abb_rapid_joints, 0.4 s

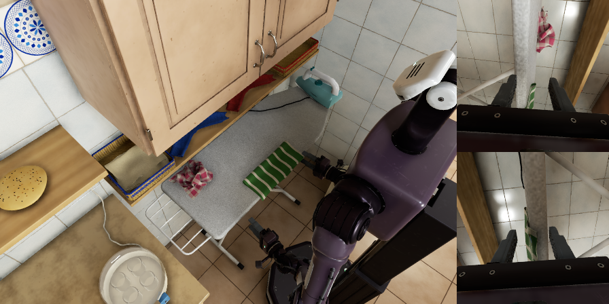R joints -27 11 -15 70 25 40 111, 382 -252 877, 100 -1 -9, -9 0 -100, 50. L joints -15 30 -63 71 63 22 -45, 346 182 897, 98 -19 -10, 10 -2 99, 50. Torso joints 945. Base. Camera 51 623 2140, 40 -42 -81, -74 -67 -2
T_ROB_R: MoveAbsJ [-27.0,11.2,-15.4,70.1,25.0,39.9,111.4], vmax, fine, tool0;
T_ROB_R: g_MoveTo 49.8;
T_ROB_L: MoveAbsJ [-14.7,30.1,-62.9,71.1,63.1,22.3,-45.5], vmax, fine, tool0;
T_ROB_L: g_MoveTo 49.8;
Set_torso [944.5];
Set_base [0.0,0.0,0.0];

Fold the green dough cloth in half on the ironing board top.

T_ROB_R: MoveAbsJ [-27.4,11.6,-15.4,71.2,24.9,39.3,111.4], vmax, fine, tool0;
T_ROB_R: g_MoveTo 41.8;
Set_base [0.0,0.1,0.0];
